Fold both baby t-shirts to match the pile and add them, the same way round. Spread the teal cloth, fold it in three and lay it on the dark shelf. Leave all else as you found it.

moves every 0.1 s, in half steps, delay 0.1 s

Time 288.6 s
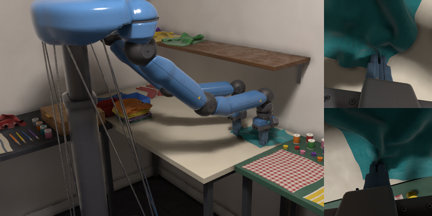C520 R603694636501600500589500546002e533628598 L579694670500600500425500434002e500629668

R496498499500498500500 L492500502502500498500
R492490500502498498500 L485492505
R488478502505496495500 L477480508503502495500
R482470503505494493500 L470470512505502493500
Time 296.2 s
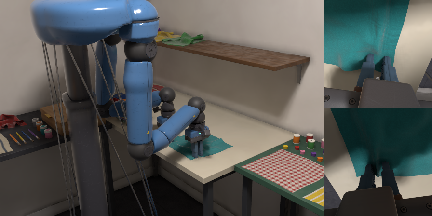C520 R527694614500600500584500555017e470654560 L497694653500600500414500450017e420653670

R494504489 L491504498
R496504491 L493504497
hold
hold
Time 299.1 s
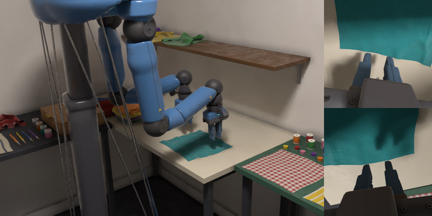C520 R549678625503600503583496555026e485637573 L520678668503600502415504447026e439637666

R544516528498500502500 L544518528498498502500
R542522528498500502500 L544520528497498505500
R540524527498500502500 L539524525
R535524522498500502500 L534526520498498502500
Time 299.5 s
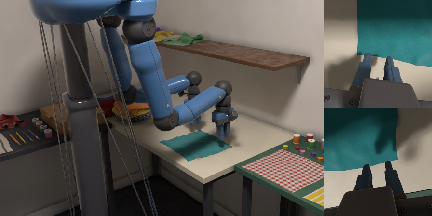C520 R559682631502600501583498555026e494635580 L530682674501600500416501446026e450636667

R523524516 L523526516
R514524509498500500500 L514524509
R505524505 L507522503
R500522502 L502522502
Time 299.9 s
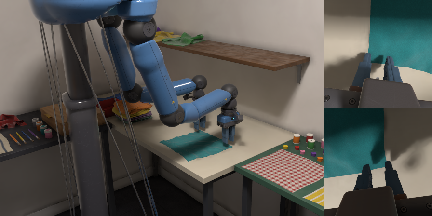C520 R564688634500600499583500555026e500632585 L535688677499600500416499446026e456635668

R500522500 L500522500
R500522500 L498522498
R500518500 L500516500
R500512500 L500512500
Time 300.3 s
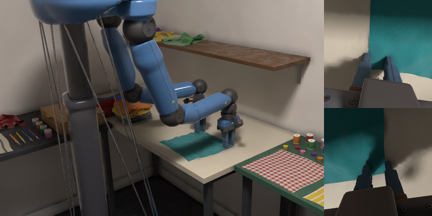C520 R564693634500600499583500555026e501632585 L535693677500600500416500446026e456635668

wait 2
R500504500
hold
R500504498500500500490 L498506500500500500490
R495504495500500500490 L495506497500500500490
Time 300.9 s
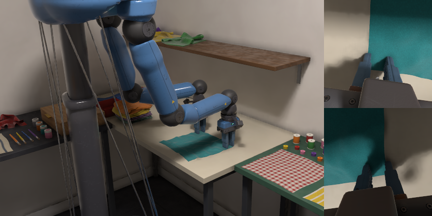C520 R564694634500600500583500555026e501632585 L535694677500600500416500446026e456635669

R491504494500500500490 L491506494498500502490
R493504495 L491506494
R498504498500500502496 L495506497500500500493
hold
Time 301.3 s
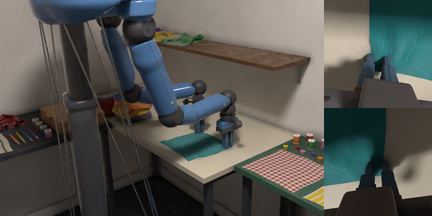C520 R563694633501600500583500555016e499633584 L534694677500600500416500446016e455636668

hold
hold
hold
R495502497500500500493 L493504497500500502493
R493502493500500500493 L491504494500500502493
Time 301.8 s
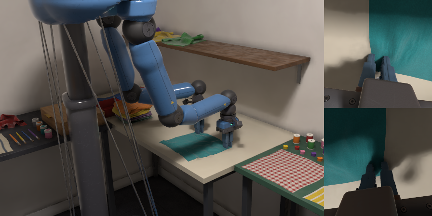C520 R562694633500600500584500555014e500633584 L534694676500600500416500445014e455636668

R495502495500500500495 L493504495498500500495
R497502496
hold
hold
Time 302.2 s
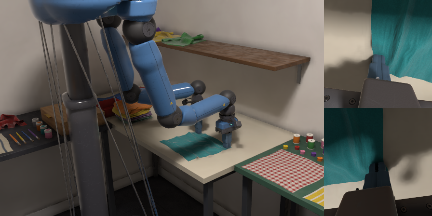C520 R561694633500600500584500555004e499633583 L533694676500600499416500445000e454636668

hold
hold
R500494500500500500533 L498496500500500502533
R502486502 L500488502
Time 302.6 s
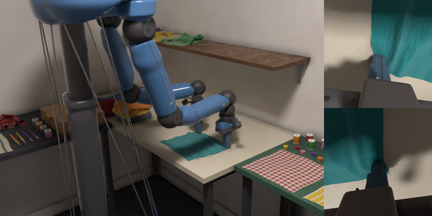C520 R561694633500600500584500555000e498633583 L533694676500600499416500445000e454636668

R503480504 L502482502
R500480502 L500482500
R498484502 L500486498
R496490503 L500488498
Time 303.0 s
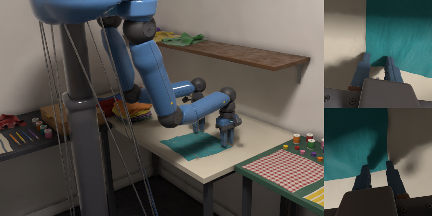C520 R562690633500600500584500555033e499633584 L533690676499600500416499445033e454636668

hold
hold
hold
R500504500 L500506500
R500510500 L500512498
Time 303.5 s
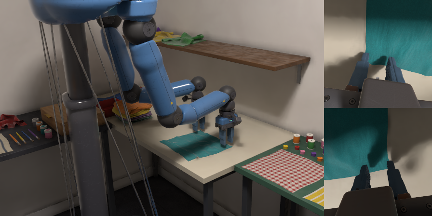C520 R561689633500600500584500555033e499633584 L533689676499600500416499445033e454636668

R500518500 L500516498
R500522500 L500520498
R500518500 L500518498
R498512500 L500512498
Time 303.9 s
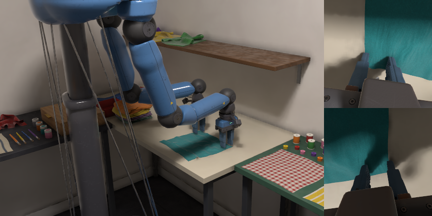C520 R561693633500600500584500555033e499633584 L533693675499600500416499445033e454636668

R498506500 L500506500
hold
L500506500500500500500
hold
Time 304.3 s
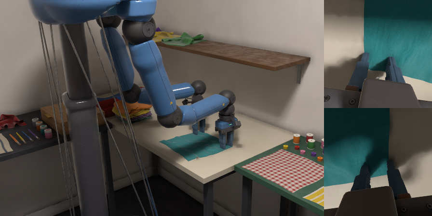C520 R561694633500600500584500555033e499633584 L533694675500600500416500445033e454636668

R500504500500500500490 L500506500500500500490
R500504500500500500490 L500506500498500500490
R500504500500500500490 L500506500498500500490
hold
R500504500500500500497
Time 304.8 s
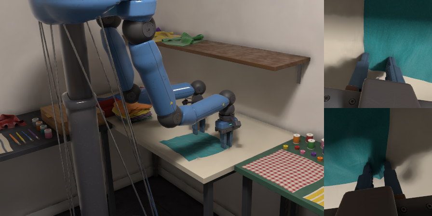C520 R561694633500600500584500555023e499633584 L534694675500600500416500445027e454636668

L498506500500500502496
R500504500500500500496
hold
hold
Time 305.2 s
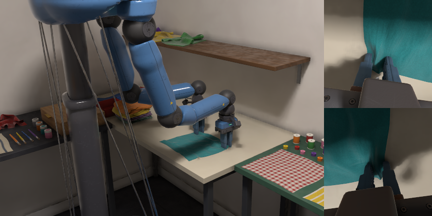C520 R561694633500600500584500555020e499633584 L534694675500600500416500445023e454636668

hold
hold
hold
R500504500500500500490 L500506500500500500490
R500504500500500500490 L500506500500500500490
